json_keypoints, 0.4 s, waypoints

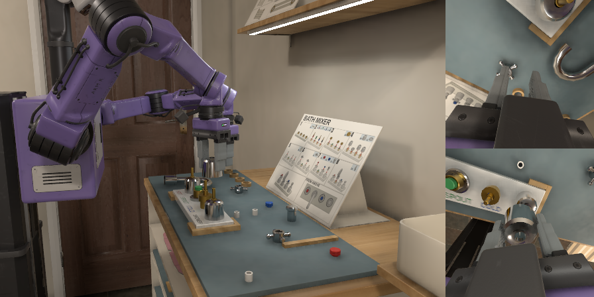R 422 -141 172, 1 -1 -100, 54 -84 1, 51. L 513 116 124, 0 0 -100, -49 87 0, 35. Base. Camera 226 -1140 395, 22 96 -17, 98 -22 -1
{"right": {"points": [421.0, -138.9, 292.0, 402.7, -110.7, 171.5, 440.9, -170.4, 172.5]}, "left": {"points": [513.2, 115.6, 243.9, 499.2, 139.7, 124.0, 526.0, 92.0, 123.7]}, "base": [0.0, 0.0, 0.000]}

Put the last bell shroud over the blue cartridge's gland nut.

{"right": {"points": [415.3, -76.0, 271.4, 396.6, -52.8, 151.2, 434.9, -100.2, 151.5]}, "left": {"points": [512.8, 115.7, 243.8, 499.4, 139.7, 123.9, 526.2, 92.1, 123.8]}, "base": [0.3, 0.0, 0.000]}
